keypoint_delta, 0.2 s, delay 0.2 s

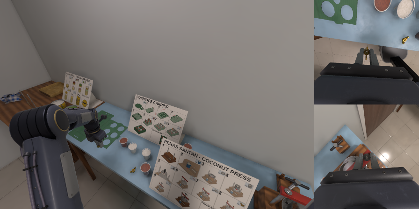R 684 568 119, 42 90 15, 34 0 -94, 21. L -334 646 489, 0 100 0, 90 0 -44, 17. Base. Camera 802, 0 59 81, 100 0 0

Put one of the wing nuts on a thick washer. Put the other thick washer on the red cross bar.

R500501499495499514504499489 L500500500492500504508500496 B500500500
